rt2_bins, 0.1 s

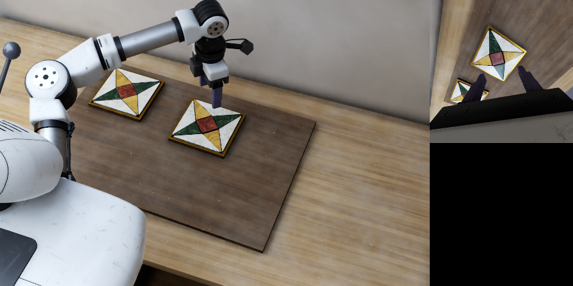R 792 -96 163, 0 0 -100, -75 -66 0, 70. Base. Camera -225 -464 1279, 60 21 -77, 34 -94 1

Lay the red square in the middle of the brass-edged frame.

0 128 128 128 128 128 128 92 128 128 128
